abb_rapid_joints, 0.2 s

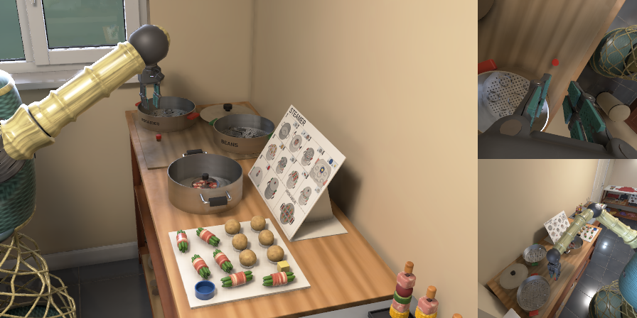R joints 121 5 66 89 -57 -73 -13, 697 198 164, -1 0 -100, -100 8 1, 34. Torso joints 579. Base. Camera -52 -1656 927, 48 75 -45, 85 -52 3
MoveAbsJ [120.7,5.0,66.0,88.7,-56.8,-72.9,-13.3], vmax, fine, tool0;
g_MoveTo 33.6;
Set_torso [578.6];
Set_base [0.0,0.0,0.0];

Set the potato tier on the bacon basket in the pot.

MoveAbsJ [118.6,-0.1,67.6,83.5,-57.5,-73.6,-19.4], vmax, fine, tool0;
